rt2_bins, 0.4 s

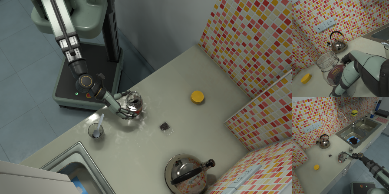R 466 439 948, -33 80 -51, 92 38 0, 96, tips 15 -12 123, 21 105 124, 4 106 126, -13 107 122. Camera 838 521 2004, -36 -2 -93, -13 99 3

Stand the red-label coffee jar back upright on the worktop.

0 143 93 157 128 128 128 0 128 128 128 128 128 128 128 128 128 128 128 128
